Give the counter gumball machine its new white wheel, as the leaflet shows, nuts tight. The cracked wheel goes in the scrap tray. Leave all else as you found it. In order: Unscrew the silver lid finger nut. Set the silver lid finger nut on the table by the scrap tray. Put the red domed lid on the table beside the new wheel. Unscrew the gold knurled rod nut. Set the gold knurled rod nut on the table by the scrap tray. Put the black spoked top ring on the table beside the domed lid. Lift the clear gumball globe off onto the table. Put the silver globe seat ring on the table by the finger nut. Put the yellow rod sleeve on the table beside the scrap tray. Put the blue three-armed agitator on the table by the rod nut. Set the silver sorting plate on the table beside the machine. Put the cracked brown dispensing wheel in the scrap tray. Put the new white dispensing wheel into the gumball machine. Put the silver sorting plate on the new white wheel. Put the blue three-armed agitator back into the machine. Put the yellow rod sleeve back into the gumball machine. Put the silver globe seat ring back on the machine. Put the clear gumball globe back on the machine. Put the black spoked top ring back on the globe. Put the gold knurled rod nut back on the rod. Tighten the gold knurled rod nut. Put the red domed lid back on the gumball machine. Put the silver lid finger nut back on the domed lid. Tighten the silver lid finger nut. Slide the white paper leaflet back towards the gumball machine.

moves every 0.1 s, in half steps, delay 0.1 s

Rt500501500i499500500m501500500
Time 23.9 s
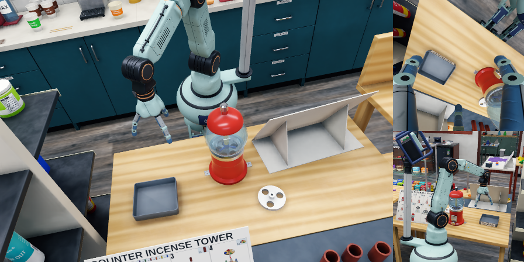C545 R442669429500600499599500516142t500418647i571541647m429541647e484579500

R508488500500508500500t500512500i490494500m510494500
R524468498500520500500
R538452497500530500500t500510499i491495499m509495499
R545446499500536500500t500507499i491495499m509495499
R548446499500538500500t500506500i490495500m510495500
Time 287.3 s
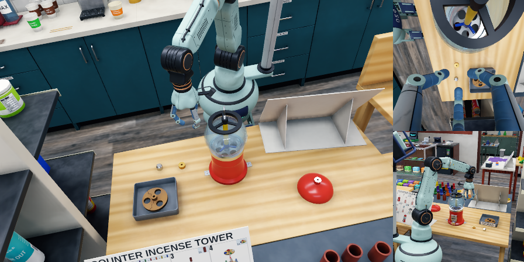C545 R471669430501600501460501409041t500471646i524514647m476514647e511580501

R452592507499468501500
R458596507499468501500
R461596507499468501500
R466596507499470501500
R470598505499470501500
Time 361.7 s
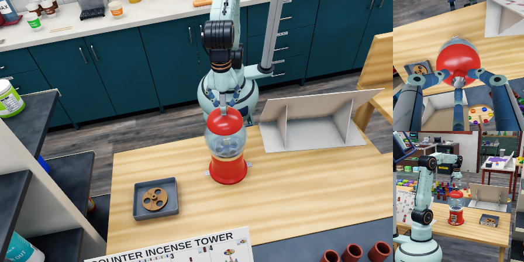C545 R504647426500600500588500453041t500472646i525514647m475514646e520577510

R500500500500392500500
R500500500501392499500
R500500500500392497500
R500500500499390499500
R500500500500390500500
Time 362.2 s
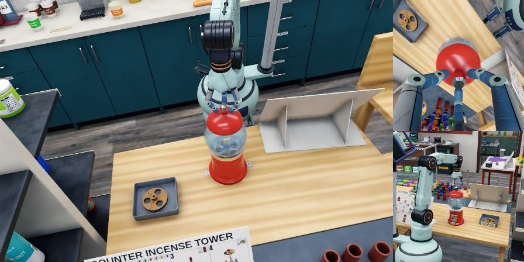C545 R504647425500600500581500559041t500472646i525514647m475514646e520577510

R500500500500400500500
R500500500500436500500
hold
hold
hold
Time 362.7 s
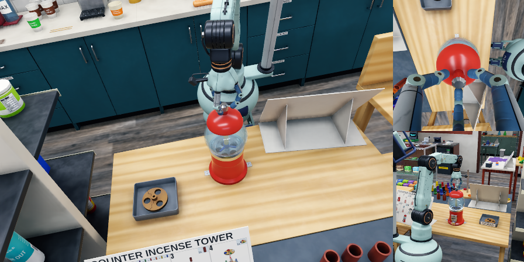C545 R504647425499600500544500590041t500472646i525514647m475514646e520577510

Rt500504501i496497500m503498501
hold
R500500500500502500500t500504500i495497500m504498500
Rt500506500i495498500m505497500
R500500500500502500500t500506500i495498500m505497500
Rt500505500i495497500m505497500
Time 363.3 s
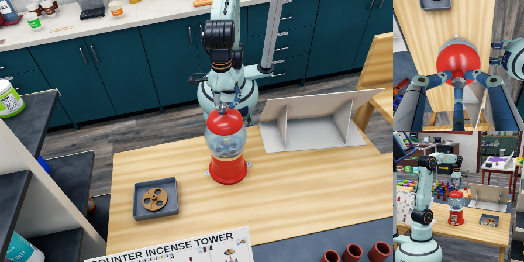C545 R504647425499600500545500589026t500480647i518511647m481511647e520577510

R500500500500502500500t500506500i495497500m505497500
Rt500504498i495497497m506497497
R500500500500502500500t500511494i486492491m515492491
R500500500500510500500t500518490i478487485m523487485
R500500500500548500500t500519490i476486485m524486485
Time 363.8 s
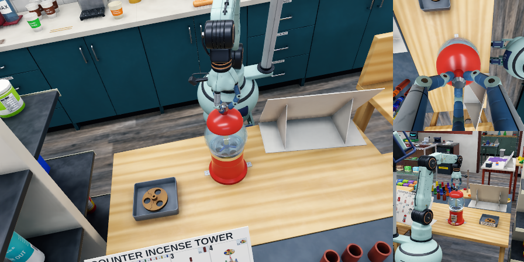C545 R504647425499600500548500587021t500482646i516509646m483510646e520577510

R500498500500586500500
R500498500500604500500i476487485
R500498500500608500500
R500498500500610500500m522487486
R500500500501610501500
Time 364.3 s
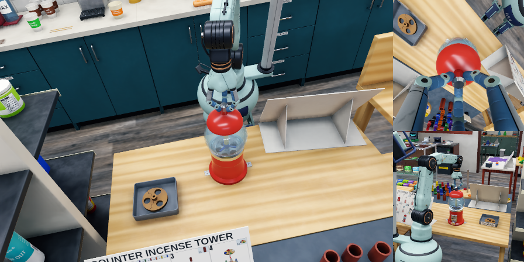C545 R504647425500600500599500514021t500483646i517509646m484509646e520577510

R500500500500608503500
R500498500499608501500
R500500500500610500500
R501500499500610500500
R501500499500608500500
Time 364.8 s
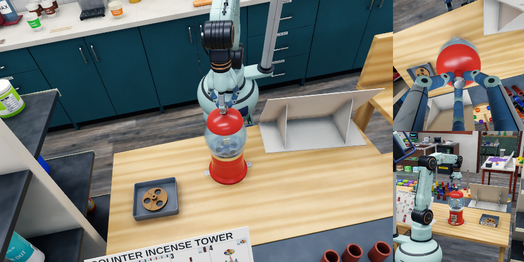C545 R504647426500600500572500430021t500482646i517509646m484509646e520577510

R501500499499610501500
R501500499501610501500
R501500499501608501500
R500500497499610501500
R500500497499610501500
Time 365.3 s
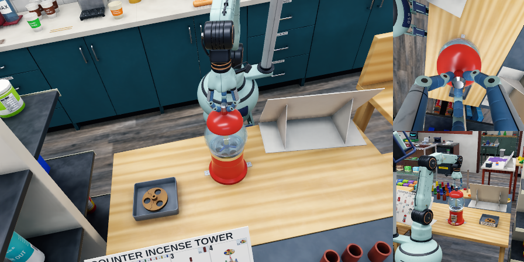C545 R504647426500600500468500405021t500482646i516509646m484509646e520577510

R500500497500610500500
R500500497500608500500
R499500499500610503500
R499500499500608503500
R499500499499608501500
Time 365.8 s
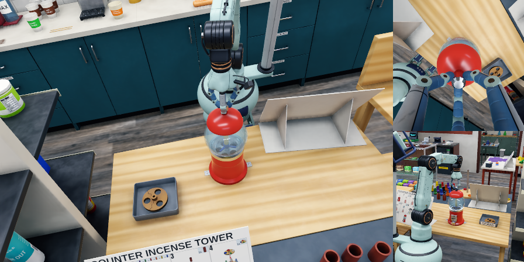C545 R505647426500600500402500478021t500482646i516509646m484509646e520577510

R499500499499608501500
R499500499500608500500
R499502499501608501500
R499502499501608501500
R499502499500610503500
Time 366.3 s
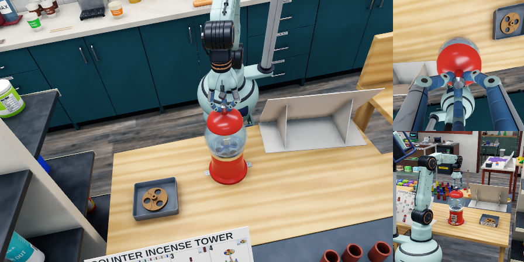C545 R505647426500600500430500571020t500482646i516509646m484509646e520577510

R499502499499608501500
R499502499500602500500
R497502500500564500500
R499502499501524501500
hold
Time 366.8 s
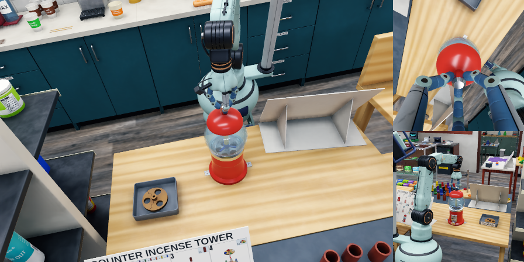C545 R505647425500600499491501600020t500483646i516509646m484509646e520577511

hold
Rt500514493i481491489m518491490
R497500500500498500500t500505498i493497497m506497497
R499500501500496500500t500499500i501500500m499500500
R499502501500490500500t500497500i503501500m498501500
R500502500500452500500t500495500i504502500m497502500
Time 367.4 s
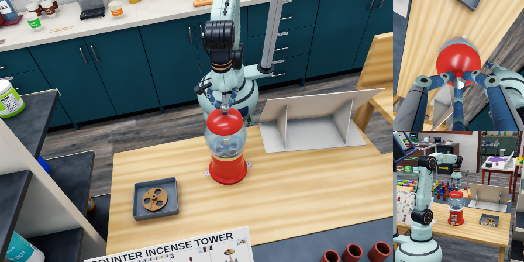C545 R504647426500600500488500599025t500480646i518510646m481510647e520577510

R500502500501412499500t500491500i508504500m493505500
R500500500500396497500i506503500
R500498500499392499500t500496500m497502500
R500498500500390500500
R500500500500388500500
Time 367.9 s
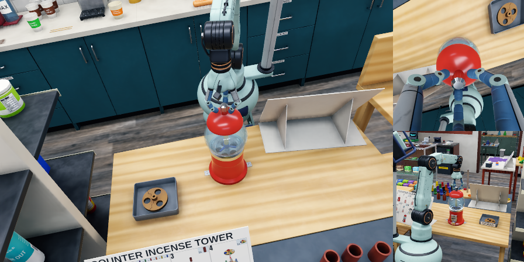C545 R504647426500600500419500559040t500472646i524514646m475514647e520577511

R500500500501390499500
R500500500500390497500
R500500500500392497500
R500500500500392500500
R500500500500392500500
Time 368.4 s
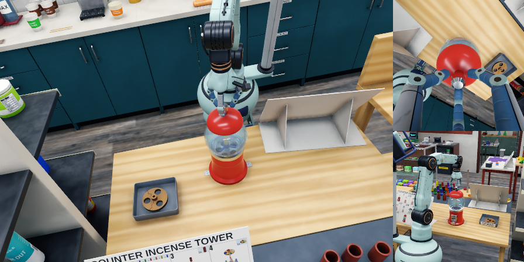C545 R504647426500600500408500461040t500472646i525514646m476514646e520577510

R500500500501392499500
R499500499501390499500
R499500499499390499500
R500500500499390499500
R501498501500392500500
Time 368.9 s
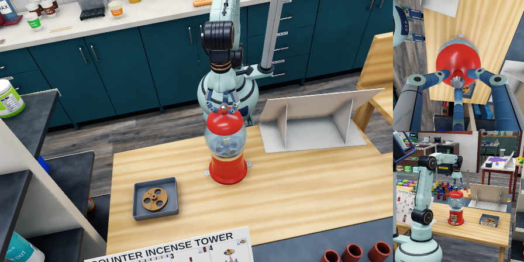C545 R504647425500600500495500400040t500472646i525514646m476514646e520577510

R500500500501390499500
R500500500501390499500
R500500500500390500500
R500500500500390500500
R500500500500390500500
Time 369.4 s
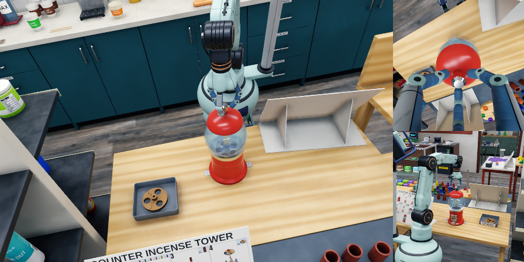C545 R504647426500600500583500444040t500472646i525514646m476514646e520577510

R500500500500392497500
R500500500500390497500
R500500500500390500500
R500500500500390500500
R500498500500390500500
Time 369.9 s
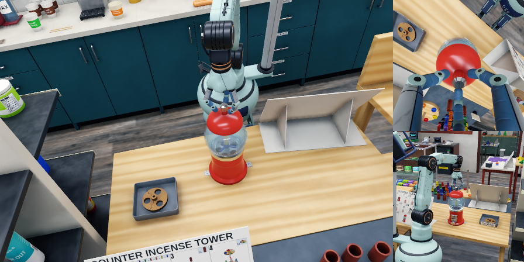C545 R504647425500600500595500532040t500472646i525514646m476514646e520577510

R500500500499392499500
R500500500499400499500
R500500500500438500500
R500500500500476500500
hold
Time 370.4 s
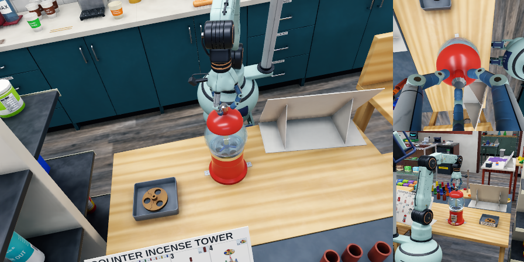C545 R504647425500600500544500590040t500472646i525514646m476514646e520577510

hold
Rt500504500i496498500m504498500
R500500500500502500500
Rt500504500i496498500m504498500
R500500500500502500500t500504500i496498500m504498500
Rt500504500i496498500m504498500
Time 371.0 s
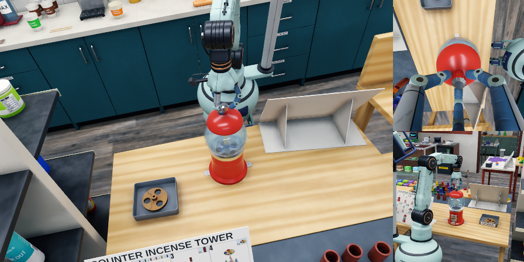C545 R504647425500600500544500590032t500476646i521512646m479512647e520577511

R500500500500502500500t500504500i496498500m504498500
Rt500504500i496498500m504497500
R500500500500502500500t500504500i500501500m500500499
R500500500500504500500t500501500i498499499m502499499
R500500500500510500500t500507497i489494495m511493495
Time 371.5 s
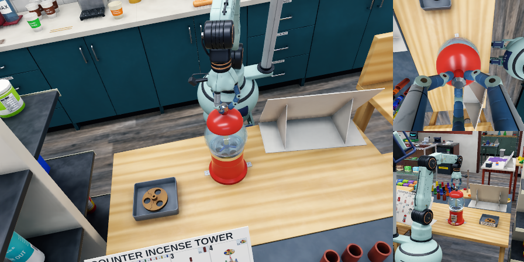C545 R504647425500600500546500589025t500481647i518511647m482511647e520577511

R500500500501544501500t500514493i480488489m520488489
R500500500501580501500t500518490i475486485m525485485
R500500500500598500500i476487485
R500500500499602501500m522485485
R500500500499602501500
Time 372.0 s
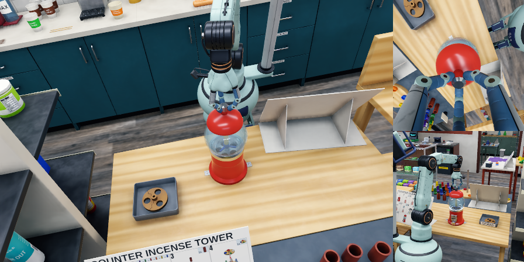C545 R504647426500600500588500547021t500482646i517509646m485510646e520577510

R500500500500600500500
R499500499500602500500
R499500499501602501500
R500500500501602501500
R500500500500602500500
